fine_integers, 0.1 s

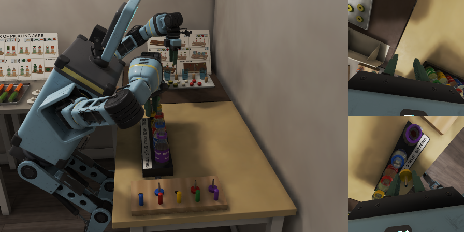R 369 -167 218, -1 -1 -100, -62 -79 1, 31. L 450 339 260, 0 -1 -100, 34 -94 1, 42. Base. Camera 466 -1449 861, -1 89 -46, 100 1 1
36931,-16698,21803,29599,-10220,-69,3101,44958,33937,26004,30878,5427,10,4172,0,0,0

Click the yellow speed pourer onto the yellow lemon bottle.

37484,-11411,23003,29669,-10228,-70,99,44956,33930,26015,30869,5426,11,4173,-4,-8,1
